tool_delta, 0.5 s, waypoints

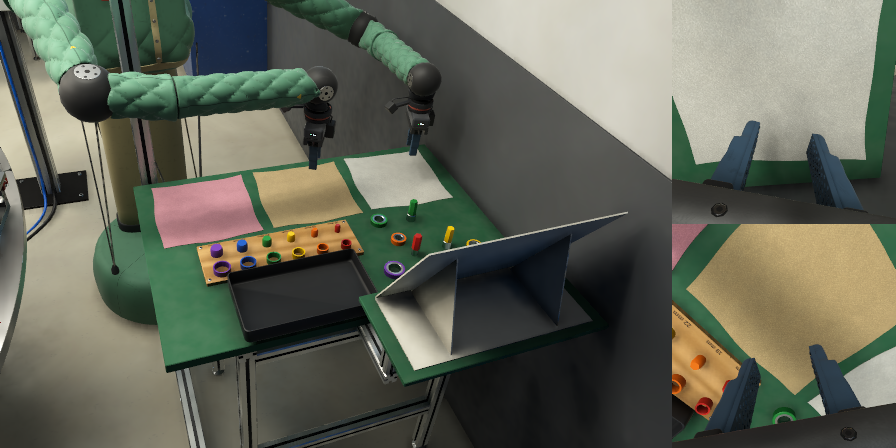R 6 846 1263, 0 100 1, 14 -1 99, 45. L 283 892 1426, -1 100 0, -4 0 100, 43. Base. Camera 1771, 5 64 76, 100 -7 0

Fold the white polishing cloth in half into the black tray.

R444522534500500471497 L471497516500500470497 B500500500
